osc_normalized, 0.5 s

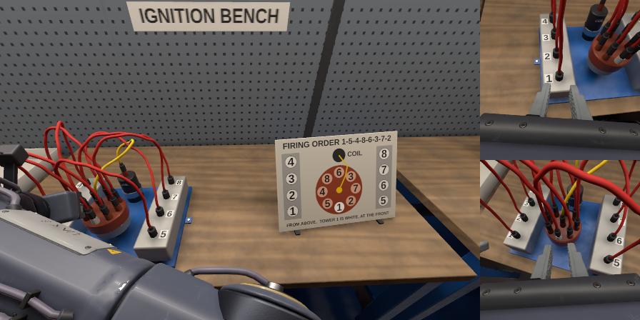R 311 355 1111, 64 30 -71, 40 -92 -3, 23. L 286 556 1050, 70 -9 -71, -12 -99 1, 28. Base. Camera 57 4 1433, 80 1 -60, 1 -100 0

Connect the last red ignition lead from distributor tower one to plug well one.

[-0.101, -0.633, 0.117, 0.022, 0.038, 0.080, 0.59, -0.054, -0.002, 0.027, 0.000, 0.000, 0.000, 0.49, 0.000, 0.000, 0.000]
